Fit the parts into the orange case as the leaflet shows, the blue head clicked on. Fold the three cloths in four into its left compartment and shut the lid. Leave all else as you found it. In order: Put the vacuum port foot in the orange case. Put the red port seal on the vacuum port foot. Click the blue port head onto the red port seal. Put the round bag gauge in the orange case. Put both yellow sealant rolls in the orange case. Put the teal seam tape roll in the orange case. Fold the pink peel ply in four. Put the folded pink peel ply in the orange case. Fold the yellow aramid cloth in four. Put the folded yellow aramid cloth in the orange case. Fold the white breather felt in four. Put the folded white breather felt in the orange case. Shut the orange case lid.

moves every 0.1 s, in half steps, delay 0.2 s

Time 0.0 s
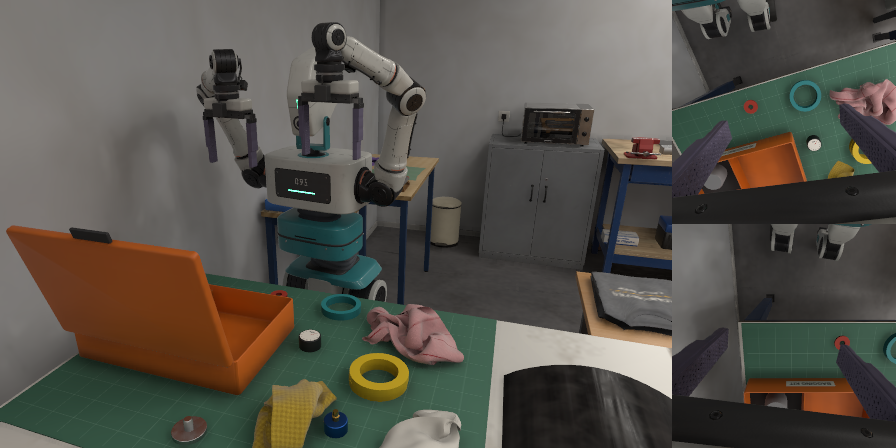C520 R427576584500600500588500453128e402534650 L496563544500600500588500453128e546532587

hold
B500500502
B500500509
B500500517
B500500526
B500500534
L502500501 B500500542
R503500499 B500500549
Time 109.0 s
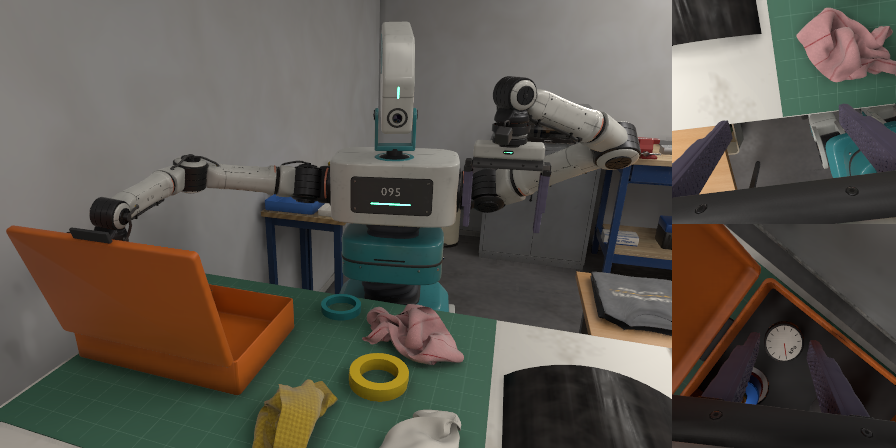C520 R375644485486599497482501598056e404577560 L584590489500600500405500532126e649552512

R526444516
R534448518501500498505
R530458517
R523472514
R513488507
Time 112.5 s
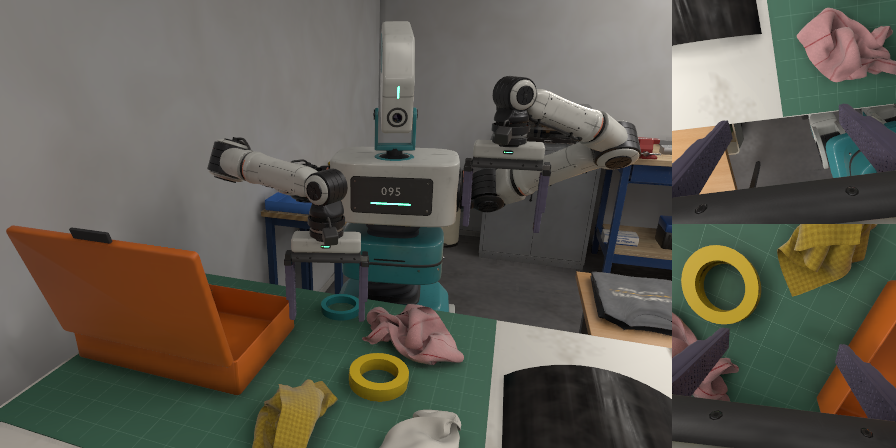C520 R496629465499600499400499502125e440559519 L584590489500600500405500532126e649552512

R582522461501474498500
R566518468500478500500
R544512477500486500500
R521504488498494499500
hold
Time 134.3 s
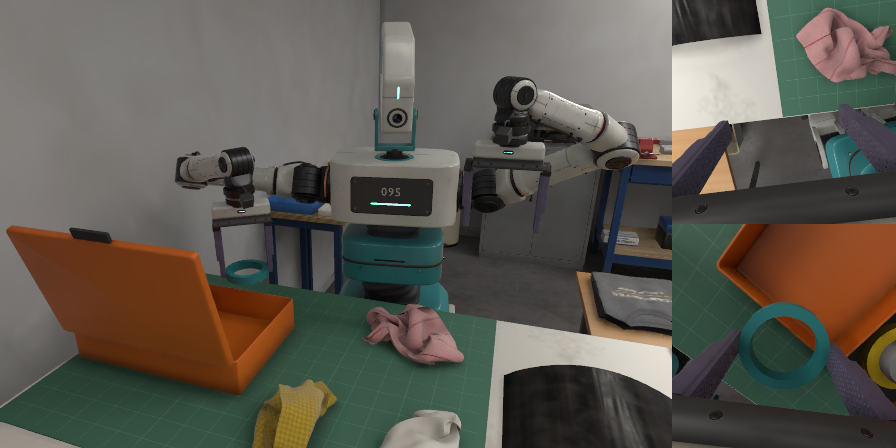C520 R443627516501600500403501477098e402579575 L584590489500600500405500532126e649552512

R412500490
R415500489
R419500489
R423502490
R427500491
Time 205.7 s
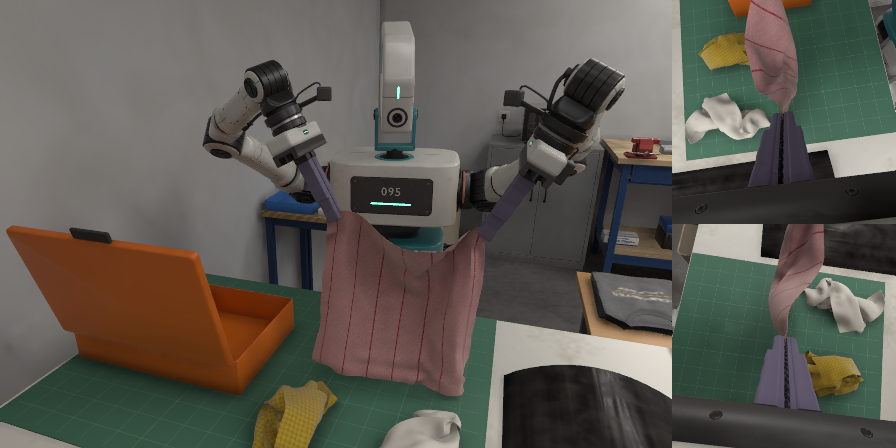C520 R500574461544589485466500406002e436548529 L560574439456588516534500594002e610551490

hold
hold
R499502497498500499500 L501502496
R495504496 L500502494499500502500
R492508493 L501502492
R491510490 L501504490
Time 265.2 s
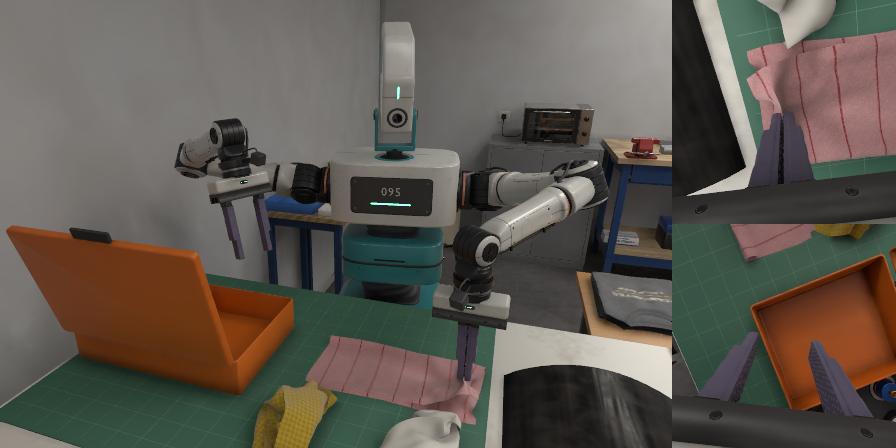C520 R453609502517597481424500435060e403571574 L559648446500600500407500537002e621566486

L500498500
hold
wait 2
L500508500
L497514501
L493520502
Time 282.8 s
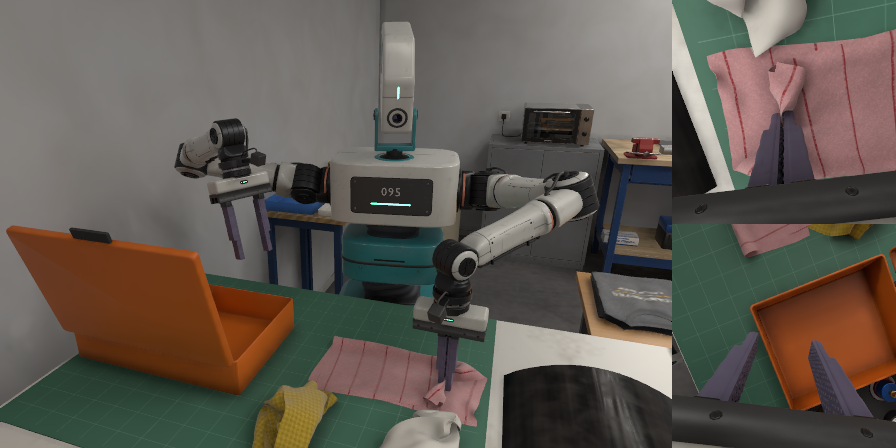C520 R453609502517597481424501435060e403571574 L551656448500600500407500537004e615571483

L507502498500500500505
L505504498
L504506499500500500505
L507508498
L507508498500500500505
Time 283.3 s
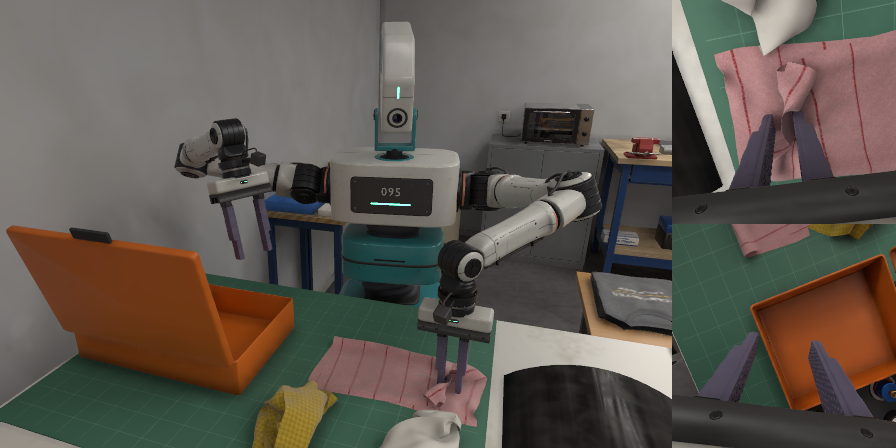C520 R453609502517597481424500435060e403571574 L553656447500600500407500537027e617572484

L507506498
L507506498501500498504
hold
L504508499501500498497
hold
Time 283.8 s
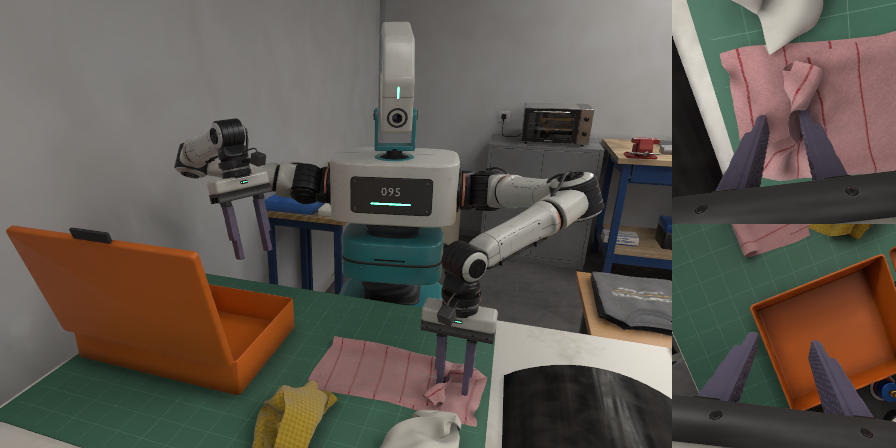C520 R453609502517597481424500435060e403571574 L554657447499600500407499537037e618572484

hold
L504508499501500498509
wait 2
L507496498
L507482498
L505466498499498497500
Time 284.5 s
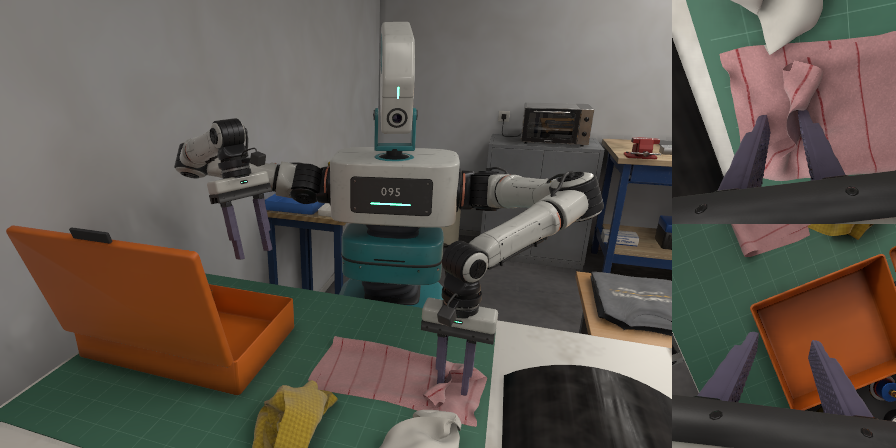C520 R453609502517597481424500435060e403571574 L554657447499600500407499537036e618572484

L503456497499498497505
L507454498
L510454497501500498506
L513454498
L517458500500500500503
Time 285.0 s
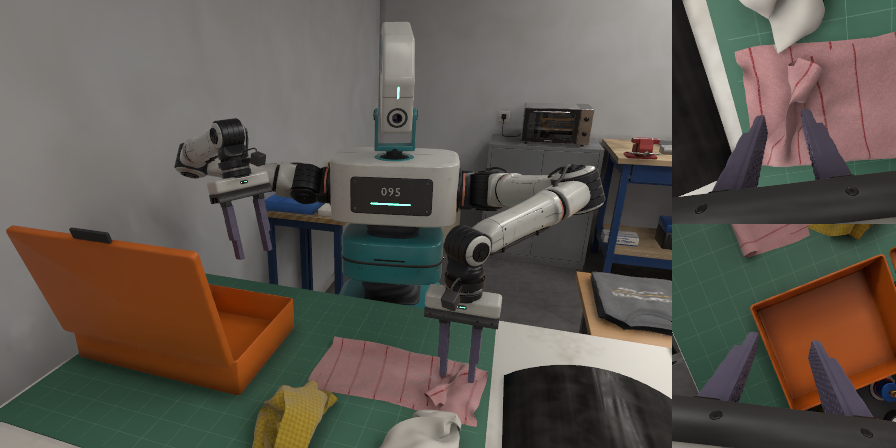C520 R453609502517597481424501435060e403571574 L556648446501600500407501536041e619568485

L517468500
L513478500
hold
hold
L500500500
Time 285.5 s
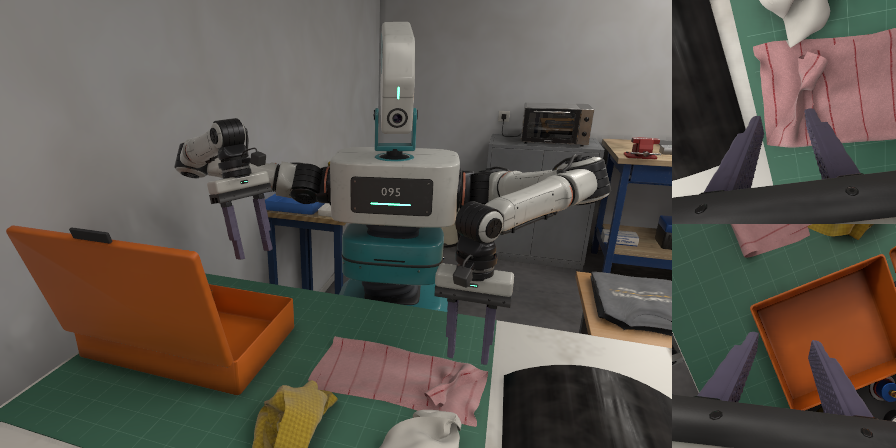C520 R453609502517597481424500435060e403571574 L560638446501600500407501536050e622564488

hold
L500500500500502500500
R507502498 L501500503500508500500
R514506496500496500497 L502500505499514502500
R523508495500494500500 L504498506499522504500
R528510493498492499500 L504498506499528504497
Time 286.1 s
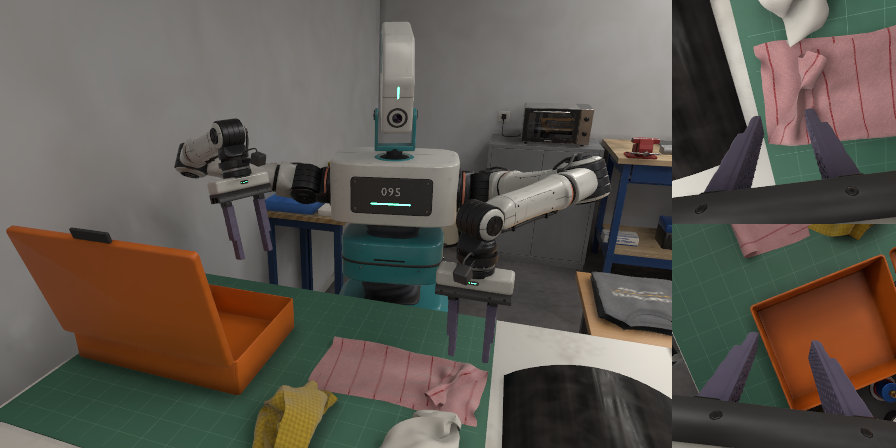C520 R454609502517597481424501435060e403571574 L560637446501600500408501539050e622564488

R529510491498492499500 L506498506499528504500
R529510491498492499496 L506498508499530504500
R531510492498492499500 L504498508499530504500
R530510494500490500500 L504500508499530504500
R528510493501490498500 L506498508501530504500e516500508
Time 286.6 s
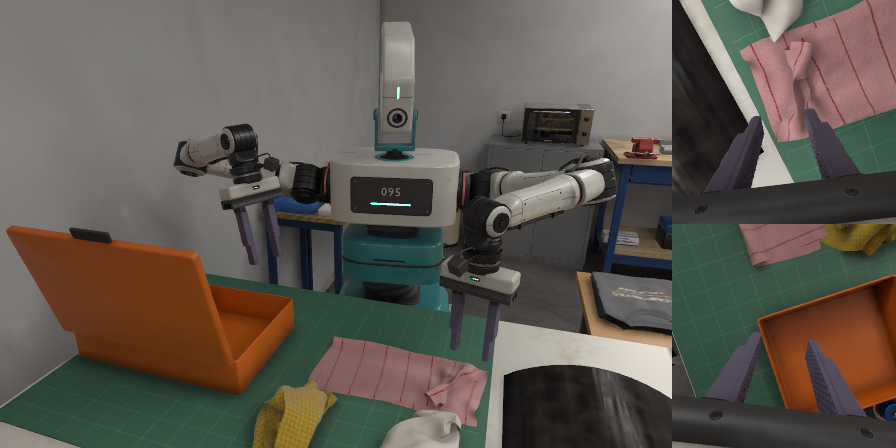C520 R461612500519596481429500430053e404569570 L562637448497600499420499560050e627566489

R529510491499492497497 L506498508501530504497
R531510492499492497500 L504498508498528506500
R530510494500492500500 L504498508498528506500
R531512492500492500500 L506498508499530504500
R529512491498492499496 L506498508499530504500
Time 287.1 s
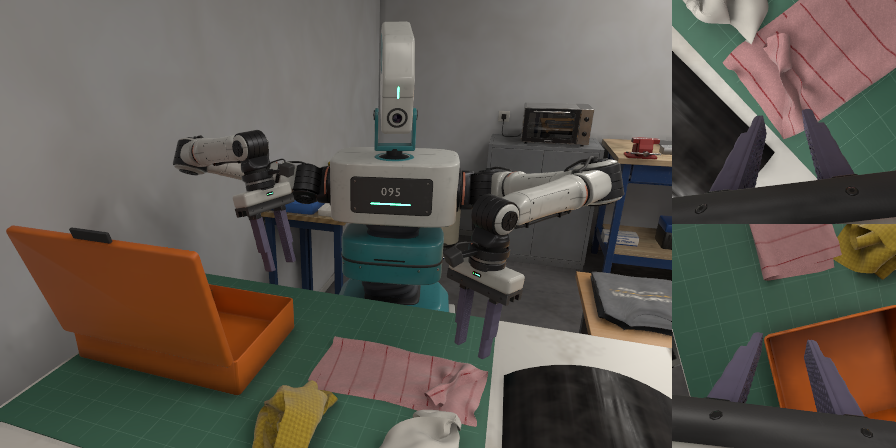C520 R469615498521596482435500424050e406566564 L563636450492600499441496580044e632567491

R528510493499492497500e507490486 L506498508499530504500
R528510493499492497500e510488484 L506498508499530504497
R529510491498492499500 L505498510499528504500
R529510491498492499496 L506498508499528504500
R530510494501492498500 L506498508499530504495
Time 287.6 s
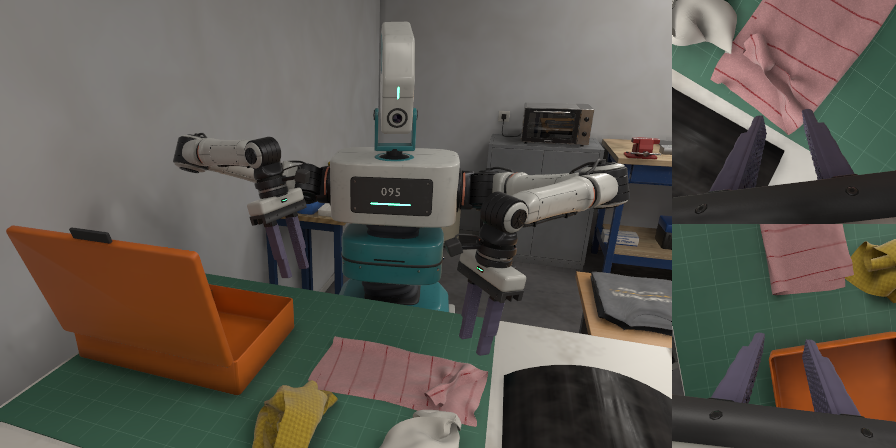C520 R477618496523596484441500419046e408563559 L564636452488599500466496594044e636569493

R530510494501492498500 L504498508501530504497
R529510491498492499500 L504498508501530504500
R529510491498492499497 L506498508499530504500
R530510494498492499500 L507498511499528504500
R530510494499492497500 L505498510499528504500e512500508
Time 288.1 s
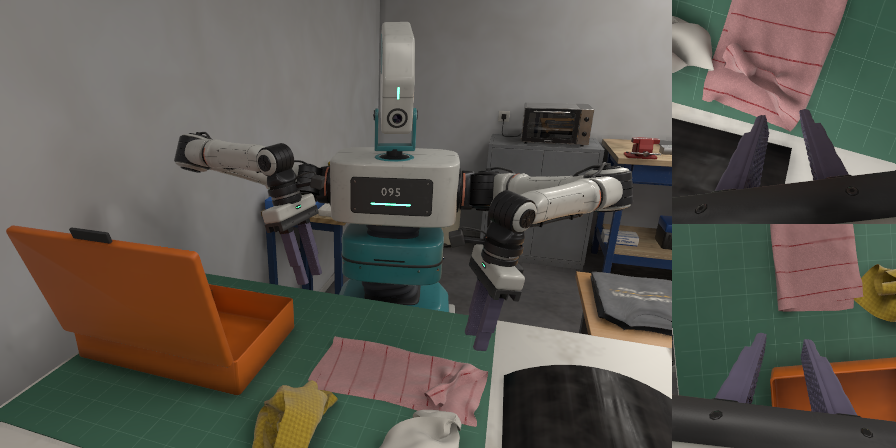C520 R485621493525596485448500415042e411562552 L566635455485599503494496600038e639571494

R531510492501492498500 L505498510499530504497
R529510491500492500496 L506498508499530504500
R528512493498490499500 L506498508499530504500
R528510493499492497500 L506498508499528504500
R522508493499494497500e514492484 L504498508499522504500
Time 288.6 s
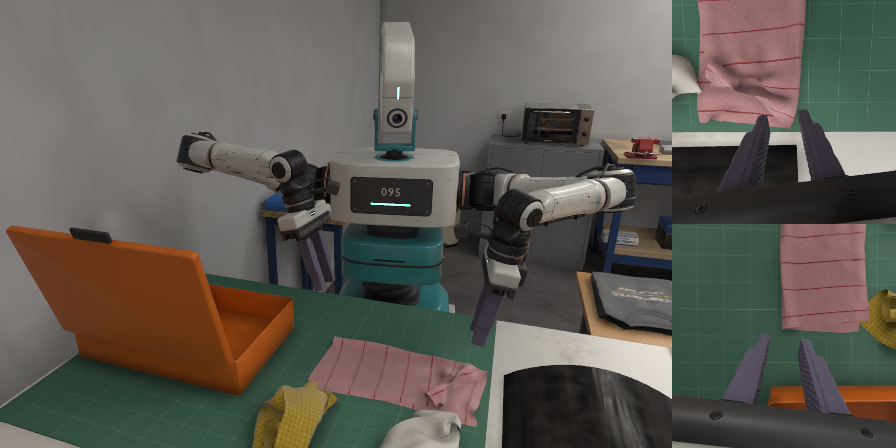C520 R493623491526596487455500411035e415560545 L567634457482598506523498597035e641572495

R515504495500496500500e510492489 L502498505501516503500
R507502498500498500500
L500500500500502500500
hold
hold
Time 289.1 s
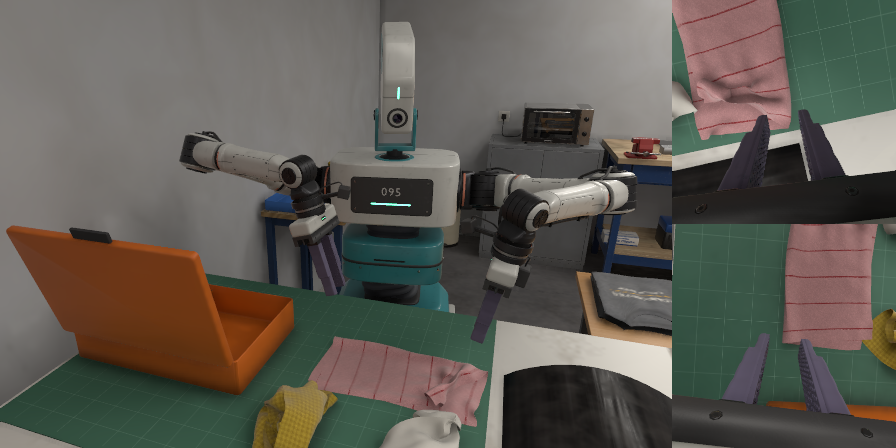C520 R499625490528595488460500408035e418560541 L568634459481598509540499591035e642573496

R506522496502498507500 L502514501497500497500
R510546491505496515497 L501530503496500492497
R511570487508494520500 L501546503496502488500
R509586486508492524500 L499558502493504485500
R505592491508492524500e559508436 L501566503493502485500
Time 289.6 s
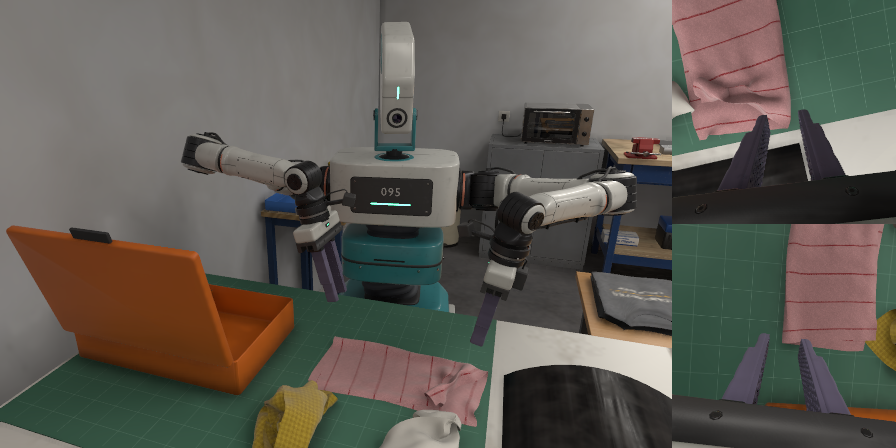C520 R500630489523597490461500408035e421559536 L568637459484598507541500591035e642574496

R501588496508494520500e550512448 L502568501493502489500
R498570499504498512500 L503556499496502494500
R498548499 L500538500
R500524500 L500518500
L499506502
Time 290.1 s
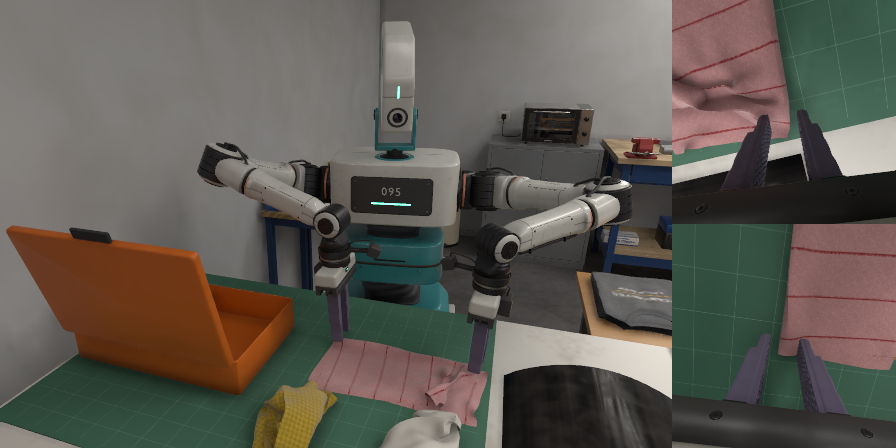C520 R501653487505600499466501406032e434563521 L569654459495600502543500590032e638578492

hold
hold
hold
R500500500500500500495 L500500500500500500495
R500502500 L501502498
R500504500 L499506497
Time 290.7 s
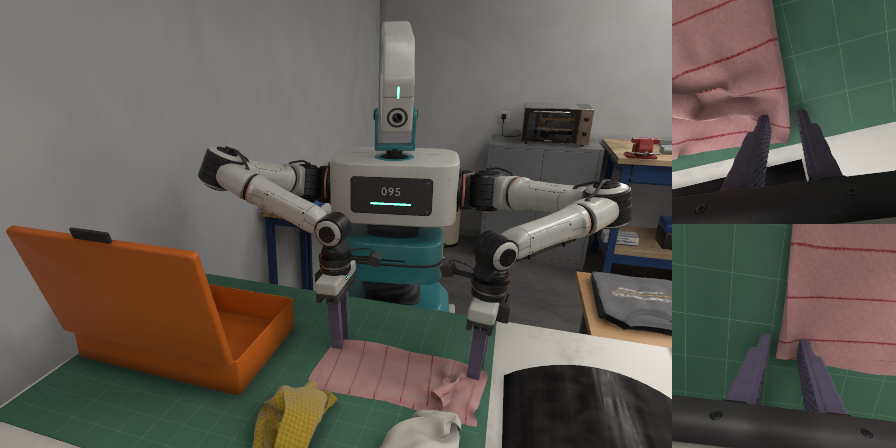C520 R501656487505600498466500406032e434564520 L569656460495600502543500590032e638579492

R500506500 L498508499
R499506497500500500495 L500510500500500500496
R499508497 L498508499
R499506497500500500496 L500508500503500499495
L499508497
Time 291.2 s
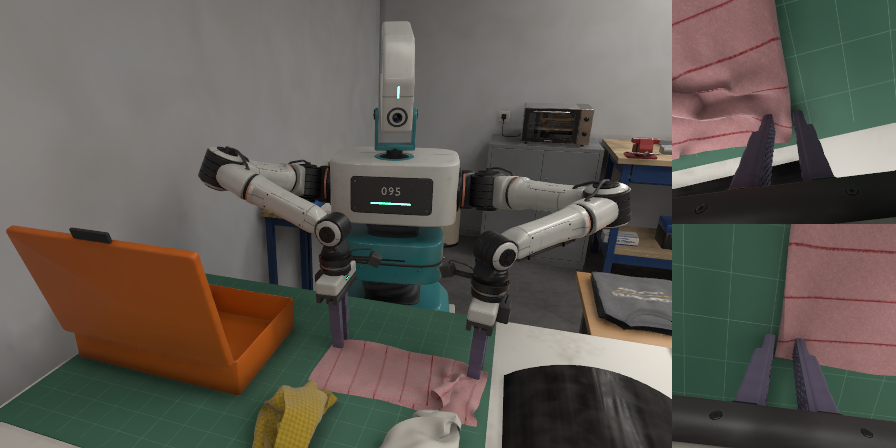C520 R501657487505600498466499406022e435564520 L569657459495600501543501590022e638579492

R499506497503498499495 L499508497502500501495
R498506495 L499508496
R498506495500500500495 L499508496502500501495
R498506495 L498508495
R496506492500500500497 L496508494500500500497
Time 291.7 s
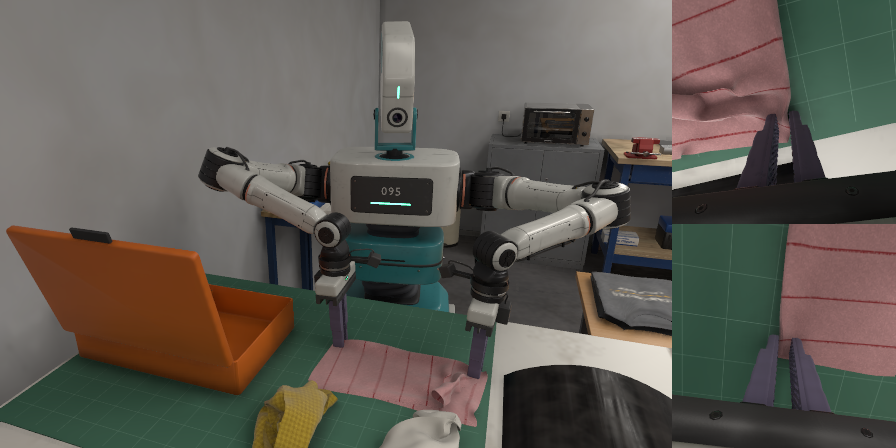C520 R501657486505600498467500406014e435565520 L568656459495600501543501590014e638579491

R496506492 L496508492
R496506492
R496504492 L498506493
R496506492 L496506492
hold
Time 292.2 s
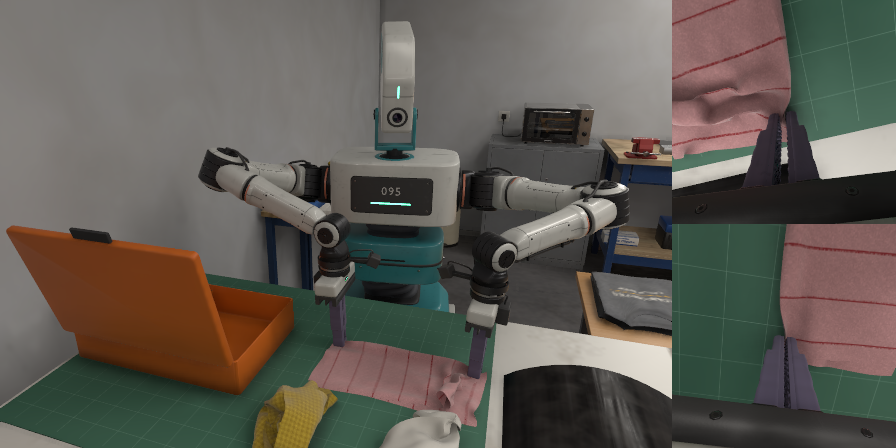C520 R500657485505600498467500406002e434565520 L568656458495600502543501590008e637579491

R498504495 L499508497502500501495
hold
hold
hold
hold
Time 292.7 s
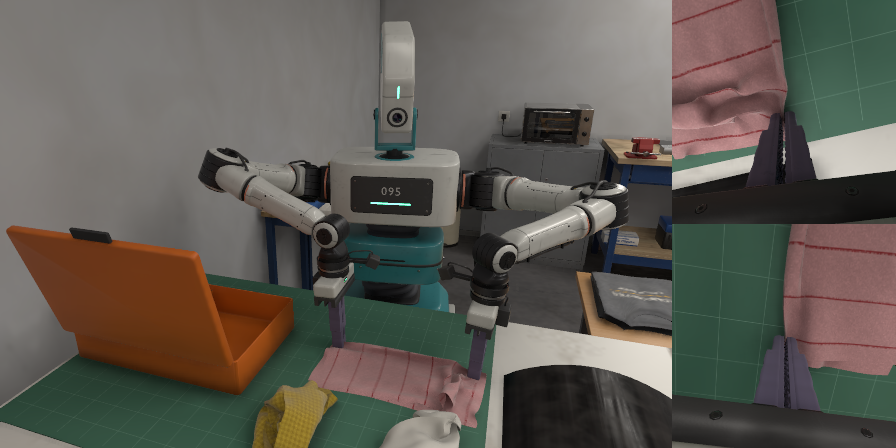C520 R500657484505600498467500406002e434565520 L567656457495600502543501590002e636579490

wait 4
R499502497 L498504499
R499488497500502500500 L498490499500498500500
R498468499500506500500 L500470500500496500500
R499446502500508500500 L502446501501494498500
R501432504500508500500 L502432501503494499500
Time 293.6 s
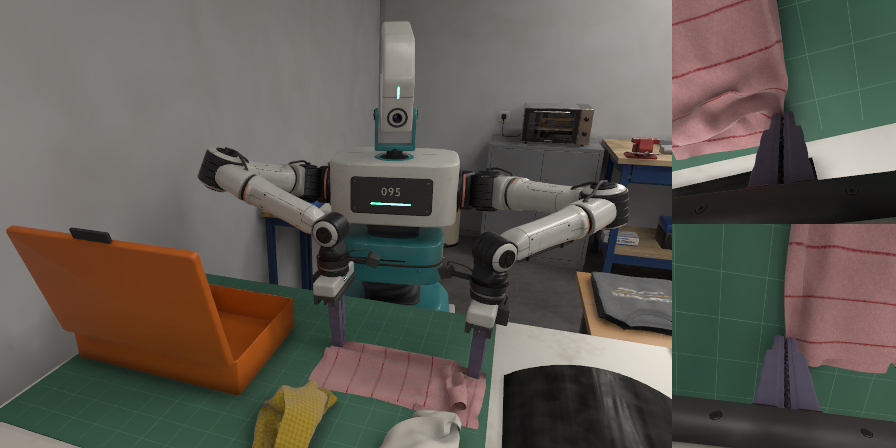C520 R500655484505600498466500406002e434565520 L567655456495600502542500591002e636579490

R502428507500508500500 L500428500502500501500
R504426512502508501500 L500426500500506500500
R507424517502508501500 L501424503501508498500
R509426522500508500500e505460523 L502426505501508498500
R512432527500508500500 L502432505500508500500
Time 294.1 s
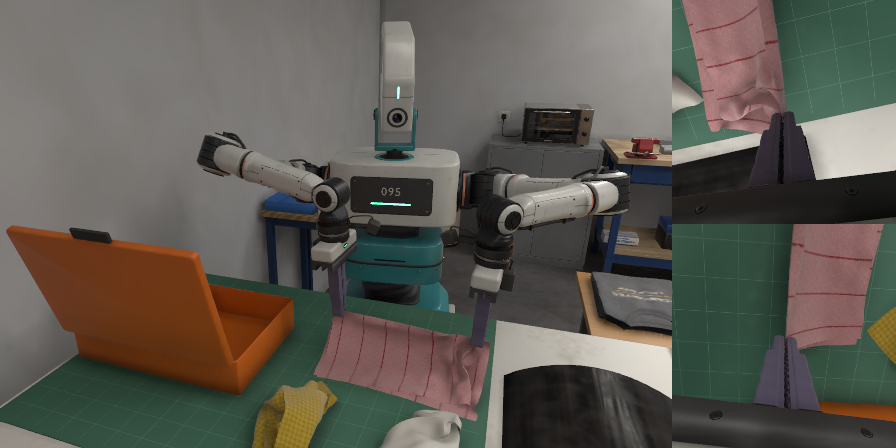C520 R500635486505600498458500409002e433557525 L567636457495600502542500591002e636572492

R515438531500508500500 L502438505500508500500e495472507
R516450533500512500500 L504450506500510500500e497476508
R518458538501514498500 L505458510502514501500e500484506
R522462546501514498500 L505462517502514501500e504488508
R526466554501514498500 L505466521501514503500
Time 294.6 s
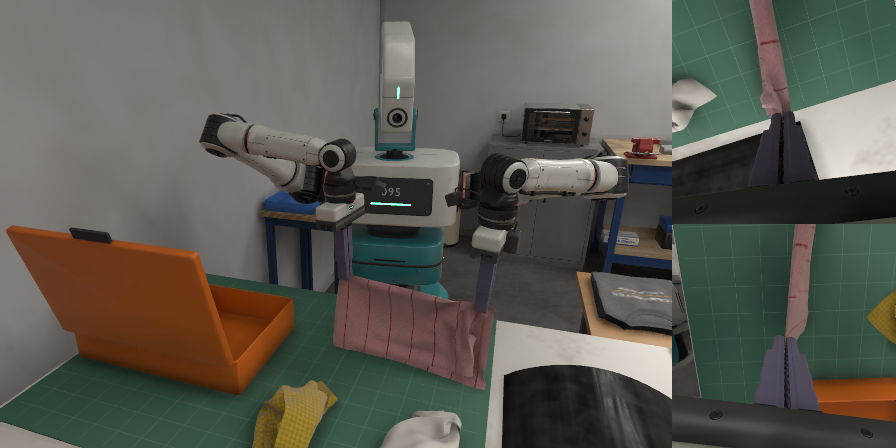C520 R504618494505600497450499414002e434547531 L568619458495600503550500587002e635565494

R529472561499516497500 L509472529501516503500
R532476564499516497500 L508476531503516503500
R528484554501512498500 L506484525504512501500
R518492538501508498500e510480514 L505494517502508501500
R510498520e507488511 L504498508
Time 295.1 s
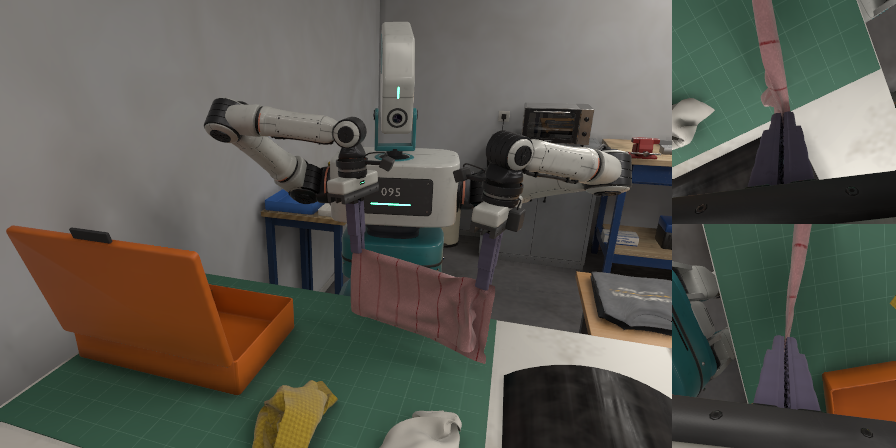C520 R512610510506600494438500422002e436540537 L570610465493600505562500579002e638563496

L501498503500502500500
L500500500
hold
hold
hold
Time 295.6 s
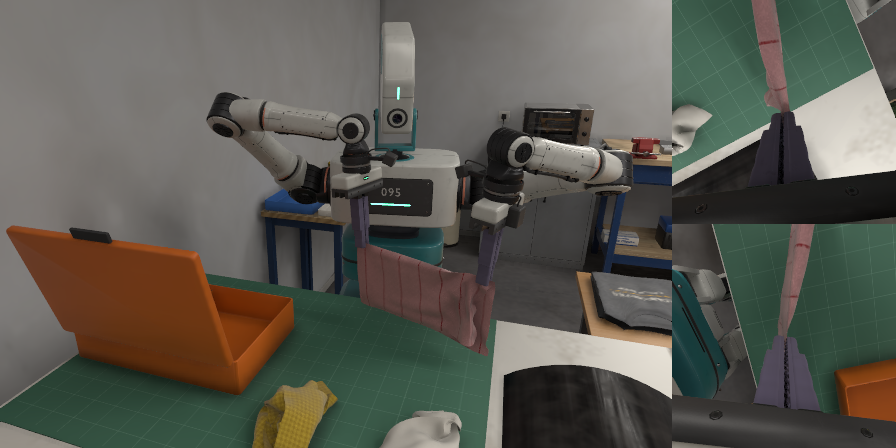C520 R514610514507600494436500423002e437537540 L571610467493600506564500577002e639563497

hold
hold
hold
hold
hold
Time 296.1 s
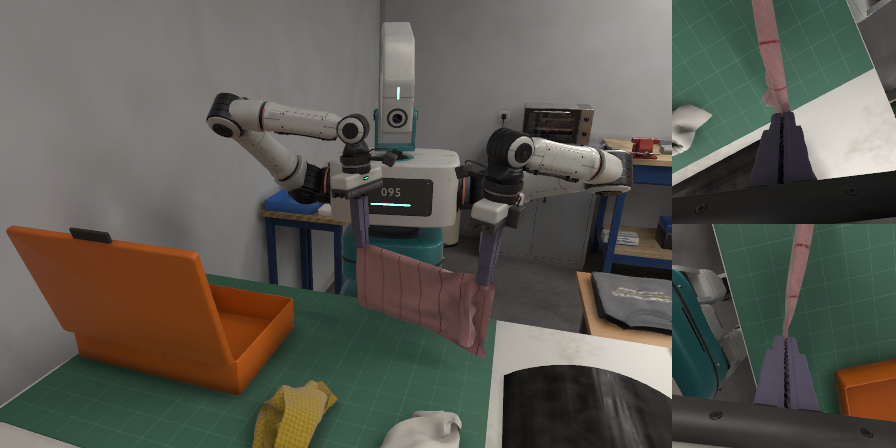C520 R514610514507600495436500423002e437537540 L571610467493600506564500577002e639563497

hold
hold
hold
hold
R501502503 L501502503
R507508509 L507508509
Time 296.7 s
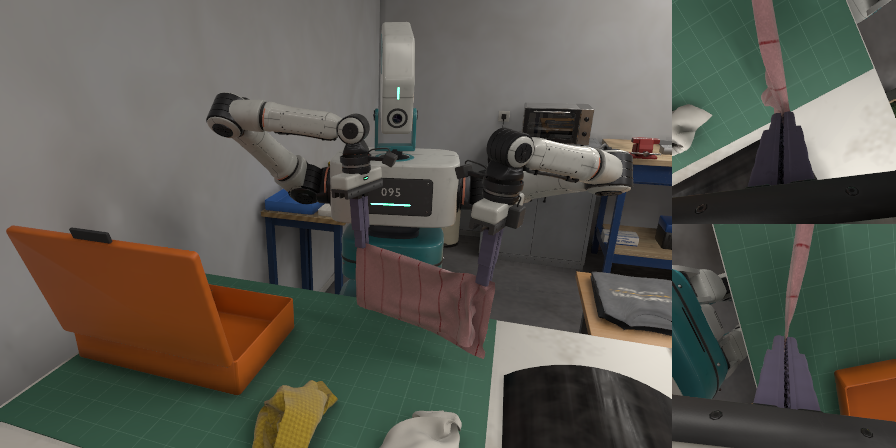C520 R514610514507600495436500423002e437537540 L571610467493600506564500577002e639563497

R513518517 L515518518
R516526521 L518526521
R513530517 L514530515
R501530503502498501500 L502530501
R488526487 L488526485
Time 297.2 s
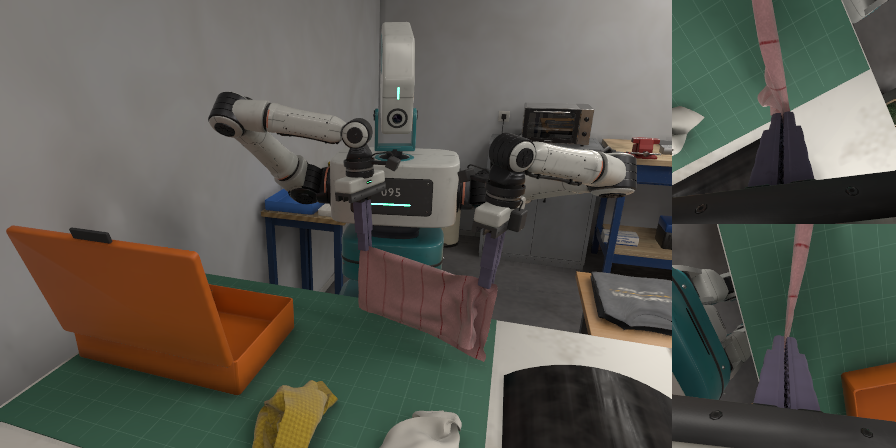C520 R516613517507600494436500423002e439537539 L573613470493600506564500577002e643565499

R476522472500500500500 L476522471
R468522463 L470522464e467494478
R469524462 L471524462e467496478
R471526467 L472526465500500500500
R476528472503500499500 L476528471501500498500
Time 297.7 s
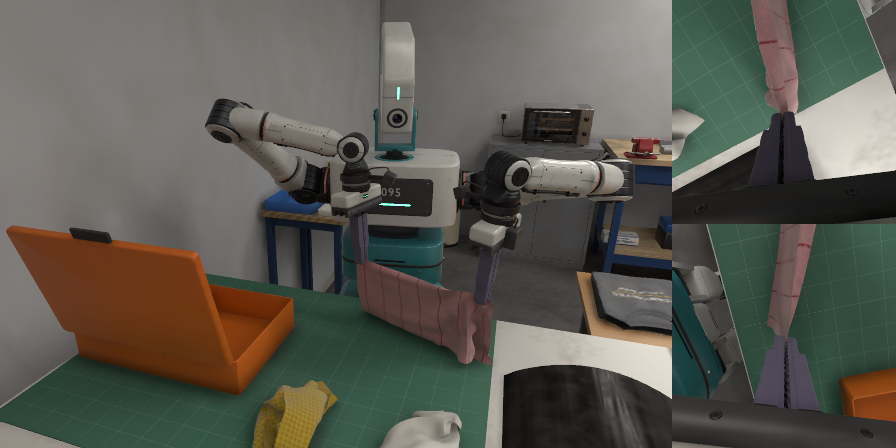C520 R512620513507600495437500423002e437541536 L570621466494600507564499577002e639567496

R478530473503500497500 L478530473501500496500
R478532473503500497500 L479532476
R479532476 L480534474503500499500
R479534476503500499500 L480534474503500497500
R479534476503500497500e489520496 L481534474503500497500
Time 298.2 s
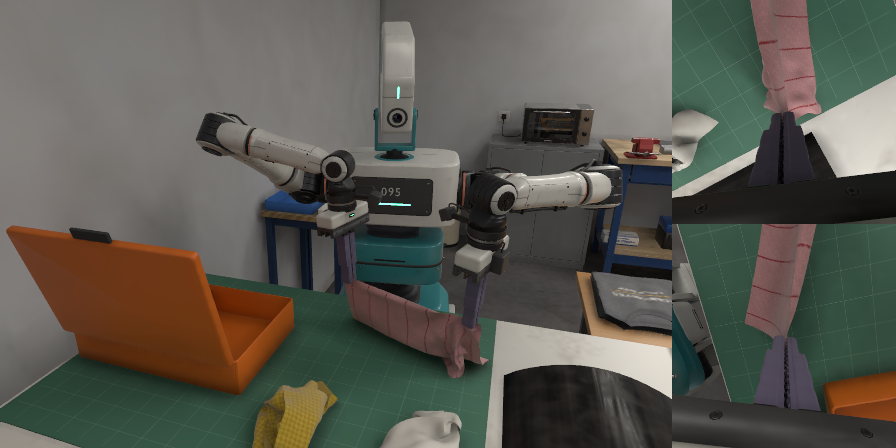C520 R506629504509600498437504423002e431548534 L563629457496600508564496577002e630569490

R479534476504500495500 L481534476503500497500
R481534476503500497500 L481534476503500497500
R481534476505500498500 L481534476504500495500
R481532476506502496500 L481534476504500495500
R479532476504502495500 L481532476503500497500
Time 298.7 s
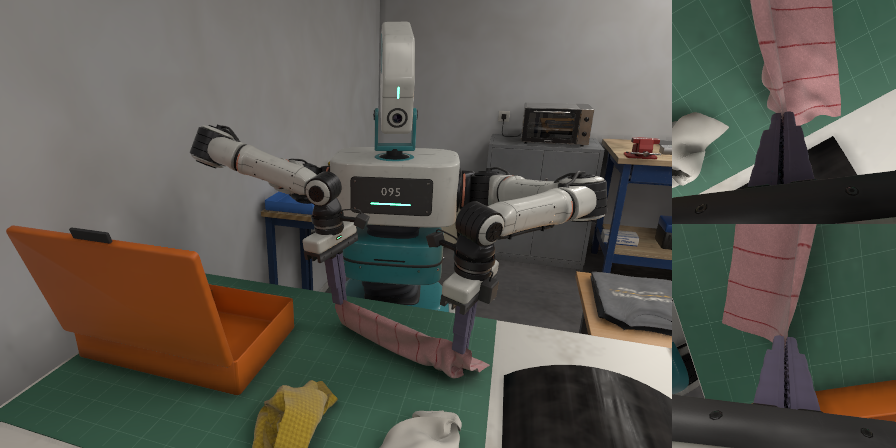C520 R500638498512599501437508423002e428555532 L557638451498599512564491577002e620573484

R479534476503500497500 L479532476503500497500
R479532476503500497500 L480532474503500497500
R480530474503500497500 L480532474503500497500
R478530473503500497500 L478532473501500496500
R478530473503500499500 L478530473
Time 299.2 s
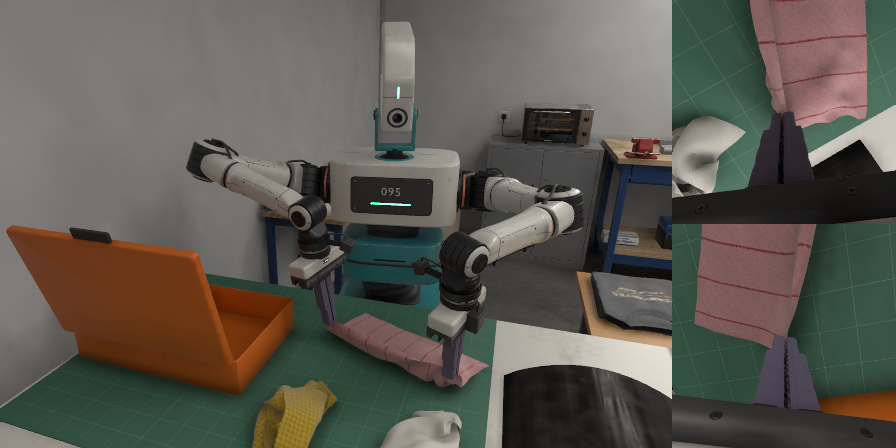C520 R494647491516599506437514424002e425562530 L552647444502598517563485576002e608578480

R482524479 L483522477501500498500
R489516488500500500500 L491514484
R494506494 L496508494
R497502497500500500500
R500500500 L500500500
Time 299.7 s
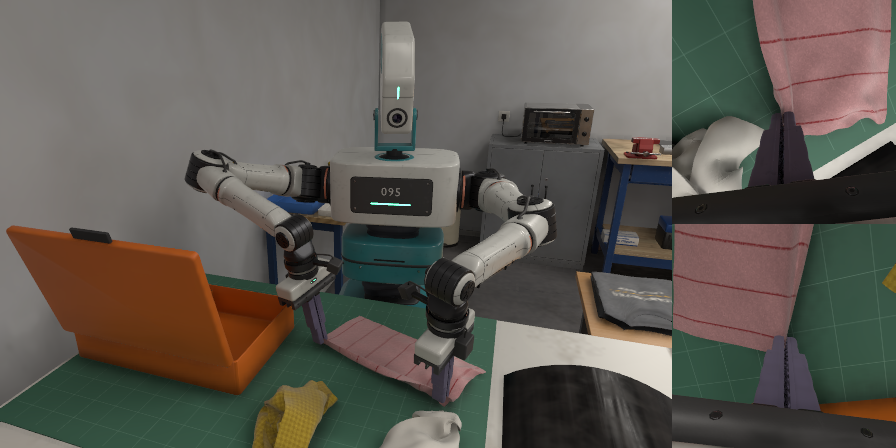C520 R489654485517598508437517424002e424568528 L547654438504598519563482576002e595583479

hold
hold
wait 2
R501496498500500500522 L501498498500500500522
R501492498 L501494498
R500494500501500498500
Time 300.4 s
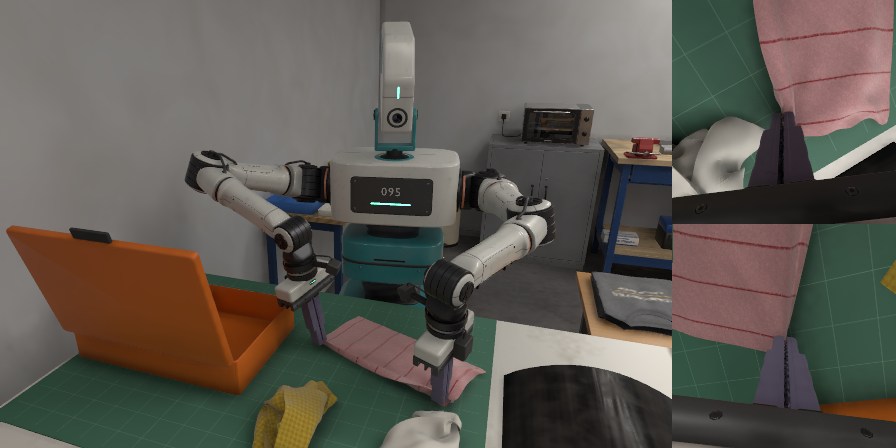C520 R489654485517598508437517424002e424568528 L546654438504598519563483576002e595583479

R500498500
R500500500500500500500
hold
hold
hold
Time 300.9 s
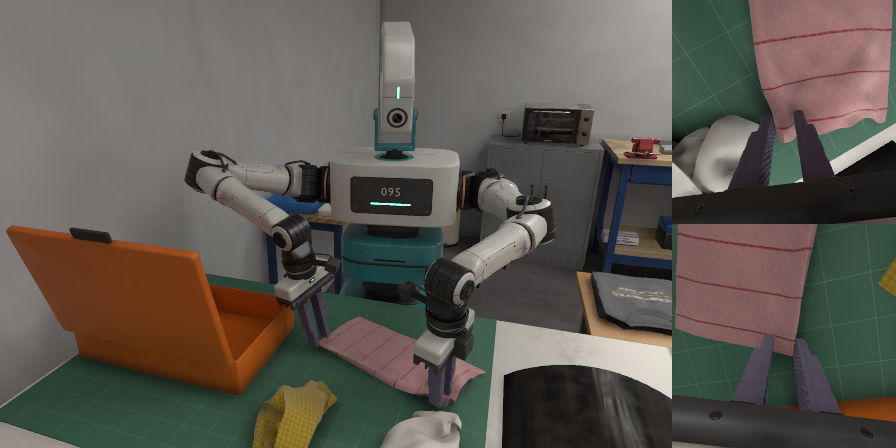C520 R489653484518598508437518424024e424568528 L546654437504598519563483576024e595583479

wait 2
R500476500497500501504 L499474497497502501504
R499450497494500504510e502468513 L499448497496502505511
R498438499492498506500e505460515 L498436499494498506500
R501440498492494506513 L498440499492494506513
R500456494493484502500 L498454506494484506500
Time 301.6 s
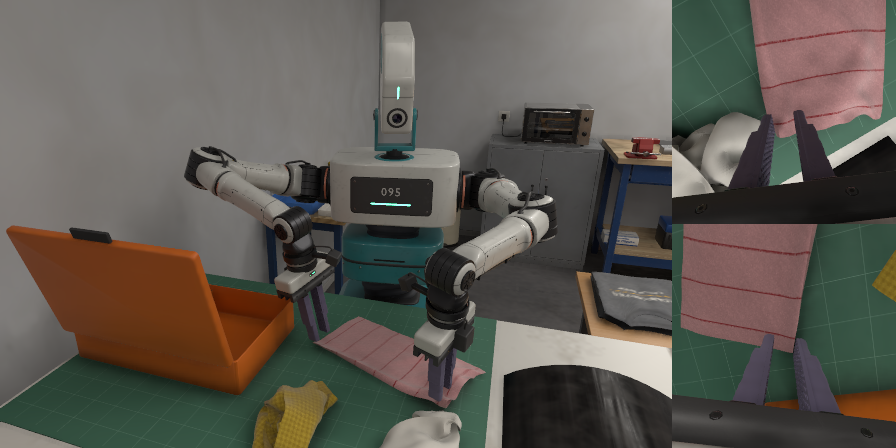C520 R489648484516598506437515424024e424565530 L546648437503598517564485576024e597580479

R503474492496474501500 L500474513498474506500
R503484491496472499500 L505484523499470504500
R507486486496472499504 L508484532497470503505e551480512
R508486484494470498500 L509484539496470505500
R512488483494470498503 L512488544498470506500
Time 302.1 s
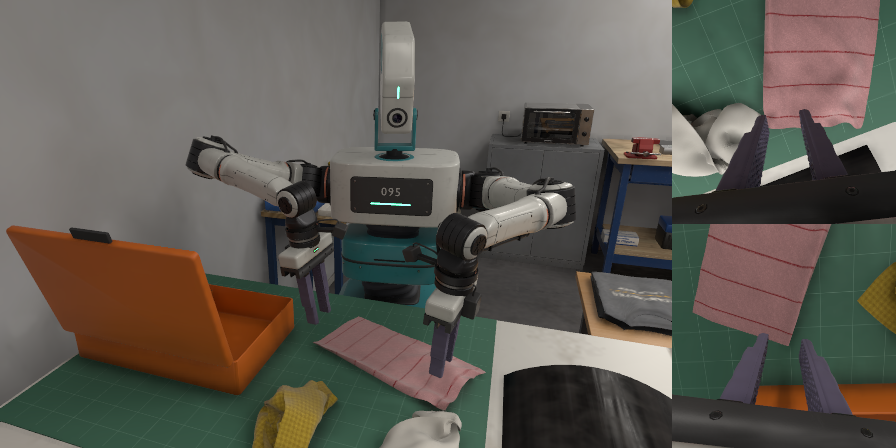C520 R490637482514599502451509413037e425560531 L546637440496599512550492586037e606574481

R512490479494472498500 L512490549500470506500
R514492477496470499500 L514490551499472504504
R514492477496470499500 L513492553499472504500
R514494477495472496504 L511494553499470504500
R516496478495472496500 L510496550499470504500
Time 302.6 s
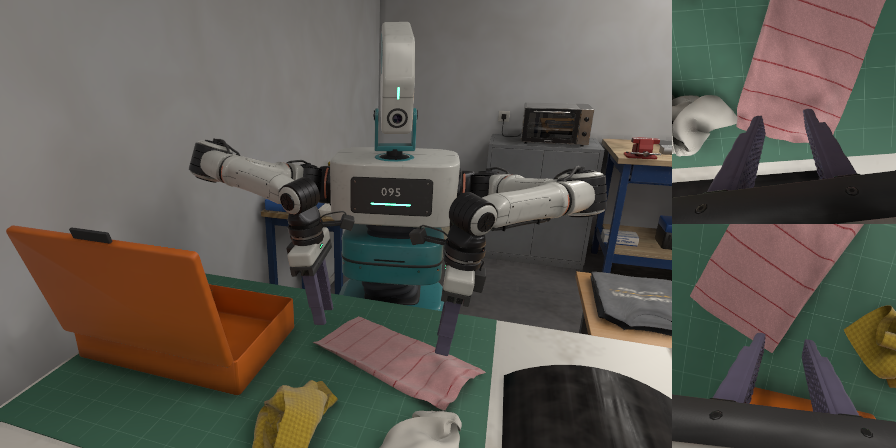C520 R493634477515599502478505403044e428562528 L550634452489599506524497597046e622570486

R516498480494470498500e518498485 L509498548498470506505
R517498481494470498500e518500485 L506498542498470506500
R519498481496472499505 L504498537501470504500
R519500483499472497500 L499500534501470503500e516486514
R518500485499470496500 L499502534499470502504
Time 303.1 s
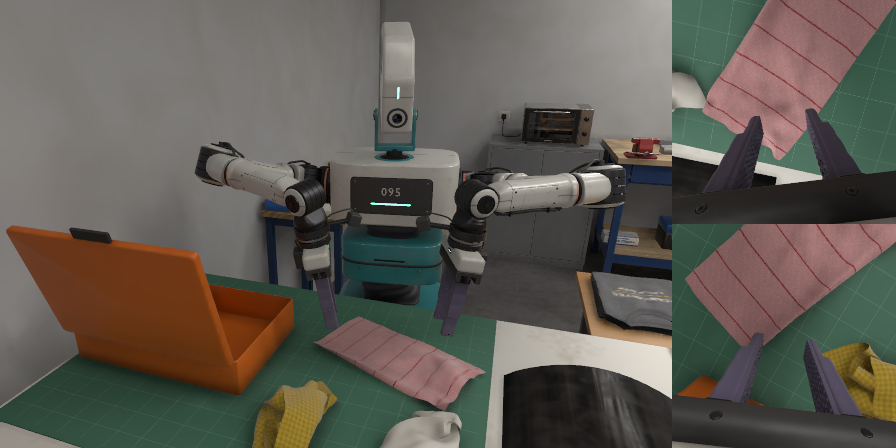C520 R497633471517598502506501400048e432563523 L552633466483599499495500600051e634568492

R520500486501470496500 L497500533499470504500
R524502485501470496504 L495500532499470504500
R524502485501470498500 L495500532499472502500
R524502485501470498500 L492502533499472502504
R525502483501470496500 L491502533499470504500
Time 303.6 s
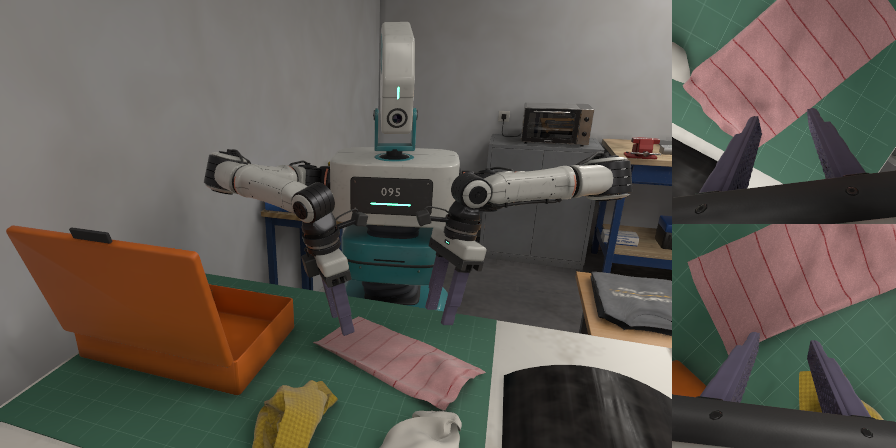C520 R503633467519598508534501406057e439566517 L552633475481598492466501594055e638565495

R526504481501472496504 L489502530499470504500
R527504482501472498500 L487504530499470504500
R529506485501470498500 L487504531499470504504
R529508483501470496500 L487506531499470502500
R529506483501472496503 L486508529499472502500e474476495
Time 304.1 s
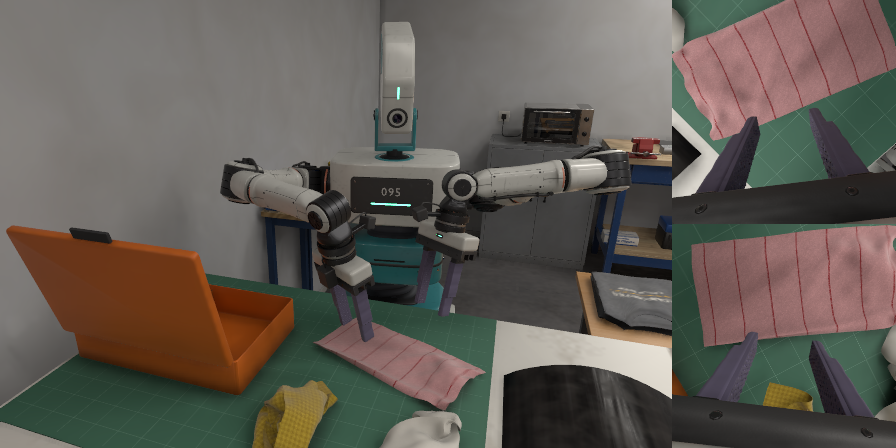C520 R510634463518597515559501419061e449570510 L549633484482597485441501581059e636562496

R524506487501478498500 L486506521501478503500
R516504491498484499500 L491504514501484503500
R508502496498492499500 L495502509499492502500
hold
L500500500500500500500
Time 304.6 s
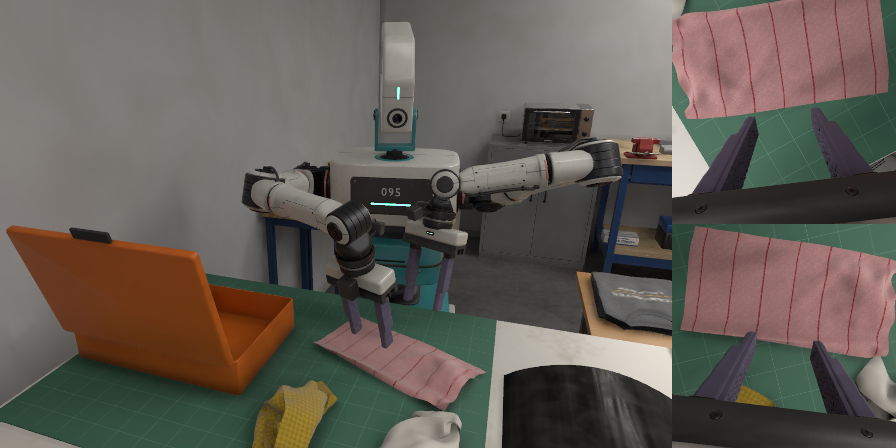C520 R517635459517597520577500436064e460573506 L546635490483597481424500565063e630557494

hold
R500502500500500500497
R508514501 L501510498
R516528503 L501522496500500500495
R521544507502500501495 L501532496
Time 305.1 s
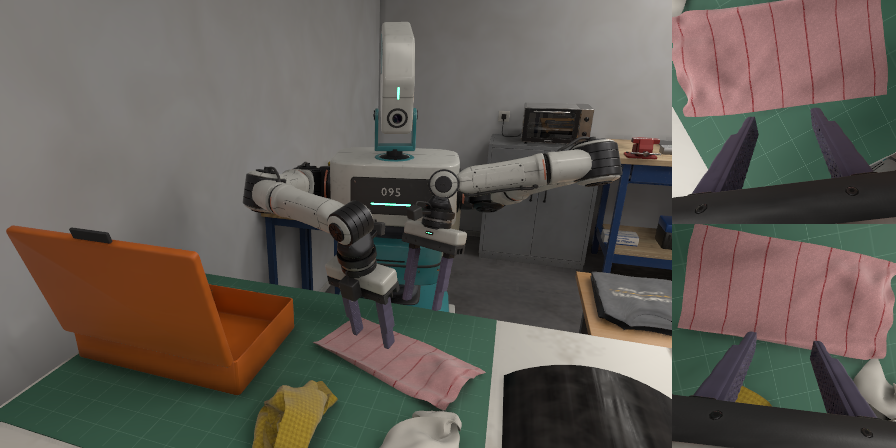C520 R517636459517597520577500436064e461573506 L545635491483597480423500564063e630557494

R523554508500500500493 L500538494500498500493
R514562507 L498542493
R505560504e499522496 L498540495
R502548501 L497532497
R502532501500500500500 L499520497
